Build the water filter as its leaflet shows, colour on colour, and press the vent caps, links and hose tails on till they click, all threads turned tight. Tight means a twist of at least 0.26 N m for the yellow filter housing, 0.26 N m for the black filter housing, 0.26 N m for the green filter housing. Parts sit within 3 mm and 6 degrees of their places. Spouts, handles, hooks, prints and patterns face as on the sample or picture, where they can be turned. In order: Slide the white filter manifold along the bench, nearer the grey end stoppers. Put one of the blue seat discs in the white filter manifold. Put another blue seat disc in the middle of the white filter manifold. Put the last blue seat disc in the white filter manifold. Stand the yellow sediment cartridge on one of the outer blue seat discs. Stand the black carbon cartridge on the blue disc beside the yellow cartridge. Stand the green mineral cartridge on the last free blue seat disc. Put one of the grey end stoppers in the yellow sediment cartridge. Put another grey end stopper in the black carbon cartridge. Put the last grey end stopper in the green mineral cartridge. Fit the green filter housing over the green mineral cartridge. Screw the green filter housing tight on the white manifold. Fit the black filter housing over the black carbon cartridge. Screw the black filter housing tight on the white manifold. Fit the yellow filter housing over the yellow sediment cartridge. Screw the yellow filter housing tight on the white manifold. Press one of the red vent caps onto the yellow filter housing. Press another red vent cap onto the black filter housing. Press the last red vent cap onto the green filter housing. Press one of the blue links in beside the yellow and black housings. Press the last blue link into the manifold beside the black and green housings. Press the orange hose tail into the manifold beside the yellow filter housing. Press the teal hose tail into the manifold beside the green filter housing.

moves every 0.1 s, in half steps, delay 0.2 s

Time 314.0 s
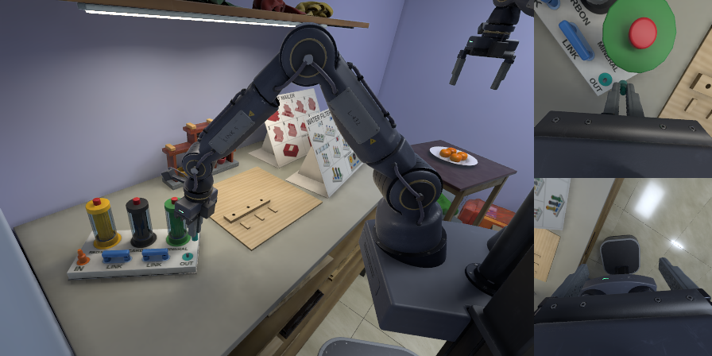C529 R655531464500600500599500488110e685489393 L458629391488599507546500589010e516511381

L494510480
L500504493
hold
hold
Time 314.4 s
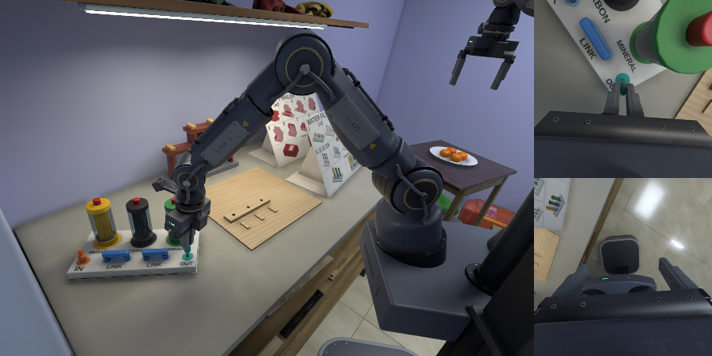C529 R655531464500600500599500488110e685489393 L455631384487599507546500589010e514513377

hold
L500506500
L498512501500502500500
L500514500
L500514500
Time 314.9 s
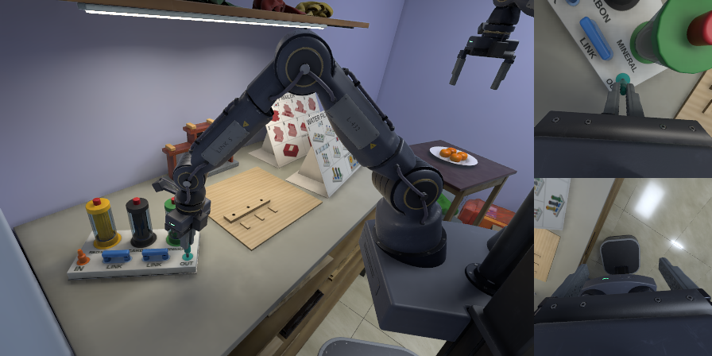C529 R655531464500600500599500488110e685489393 L455632384487599507546500589010e513514377

L502520499
L502526499
L502528499
L502532499
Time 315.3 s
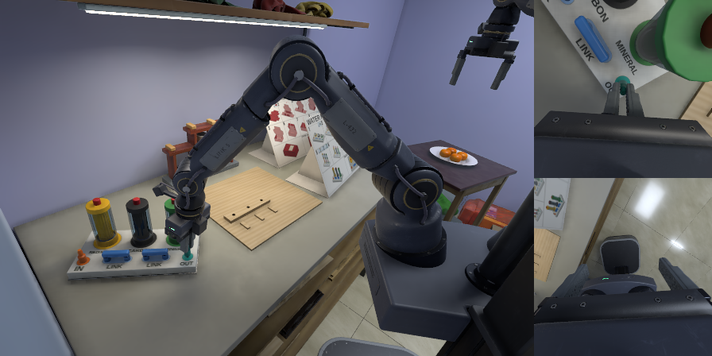C529 R655531464500600500599500488110e685489393 L455636385488599507547500588010e511517376

L502536499
L502542499
hold
hold
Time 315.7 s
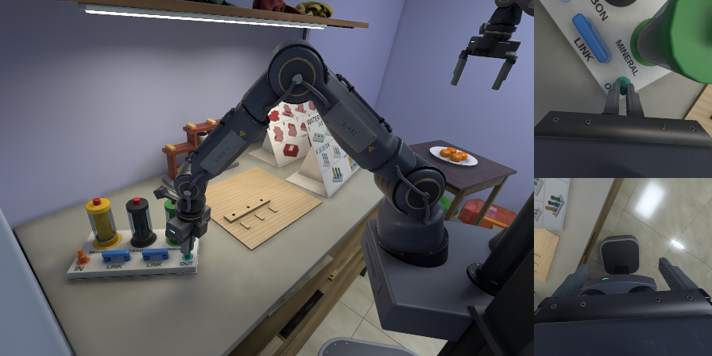C529 R657531464500600500599500488110e685488393 L455637385487599507547500588010e510518377

hold
L502534499
L502526499
L502516499
L502506499
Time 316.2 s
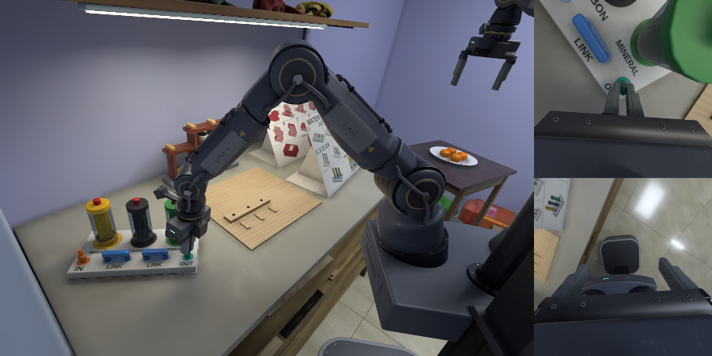C529 R656531464500600500599500488110e685489393 L455637385487599507547500588010e510518377

L502500499
L502494499
hold
hold
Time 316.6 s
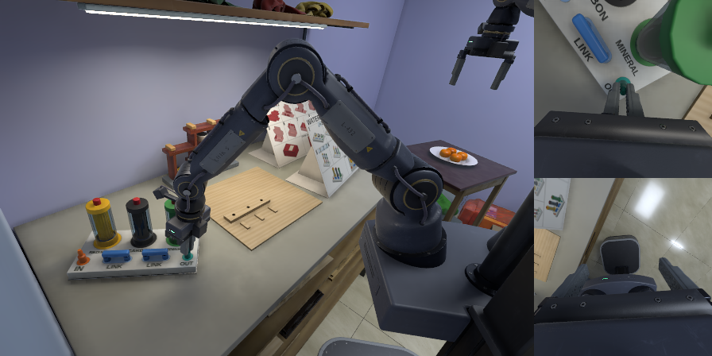C529 R655531464500600500599500488110e685489393 L455637385487599507547500588010e511517377

hold
L501494497500500500540
hold
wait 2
L504498499
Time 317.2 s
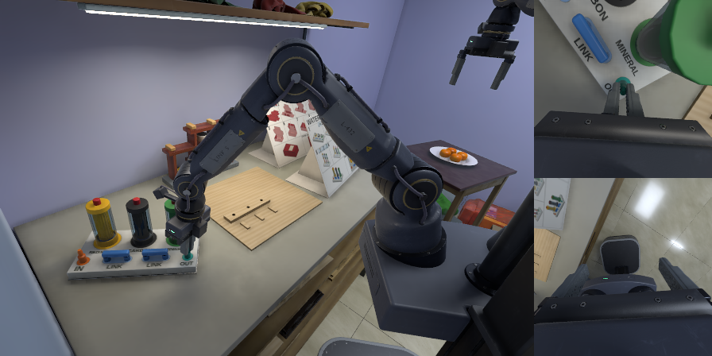C529 R655531464500600500599500488110e685489393 L455637385487599506547500588010e511517377

hold
hold
hold
L503490498
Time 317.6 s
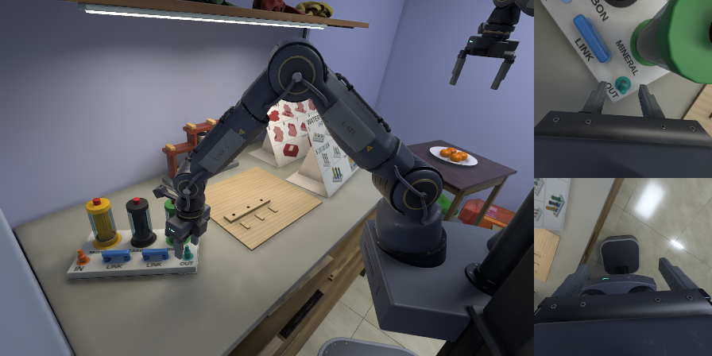C529 R655531464500600500599500488110e685489393 L455636385487599506547500588050e511517377

L503476498
L511458498
L524444496
L543426496
L562406495
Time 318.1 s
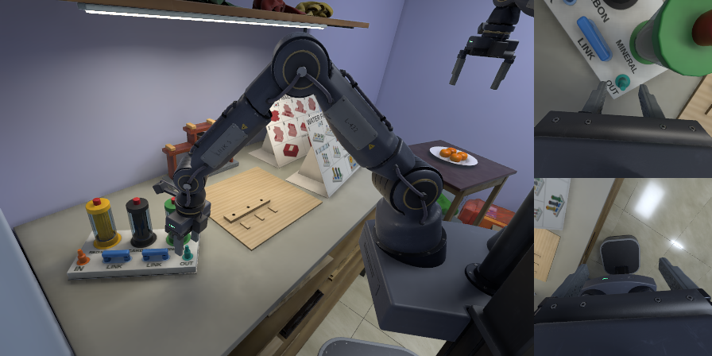C529 R655531464500600500599500488110e685489393 L456632385487599506547500588050e514513377

L570398494
L572404496
L566416495502500499500
L554430495
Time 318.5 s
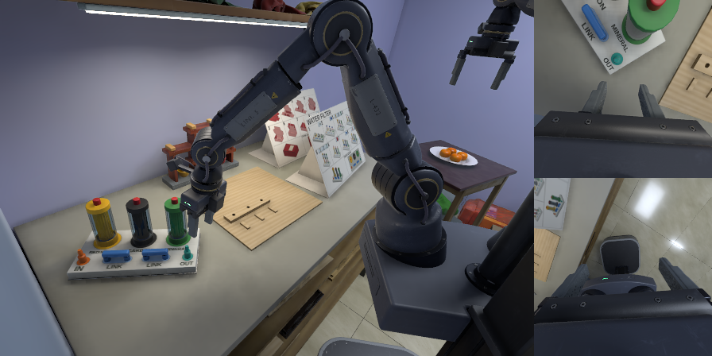C529 R655531464500600500599500488110e685489393 L467614384487599506547501588050e529499378

L540448495
L527464497
L515480497
L508492497
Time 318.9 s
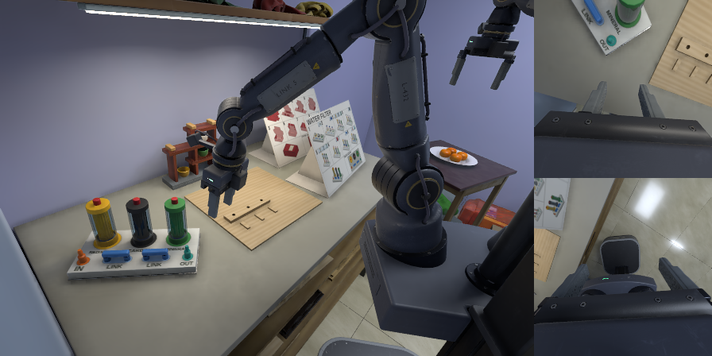C529 R655531464500600500599500488110e685489393 L478599383487599507547500588050e546490380

hold
hold
hold
hold
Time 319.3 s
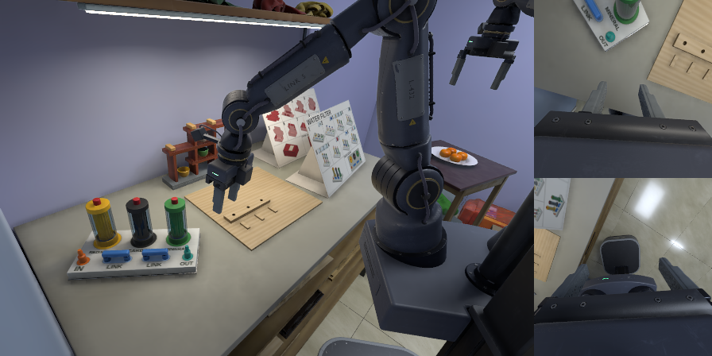C529 R655531464500600500599500488110e685489393 L480596383487599507547500588050e548489381

hold
hold
hold
hold
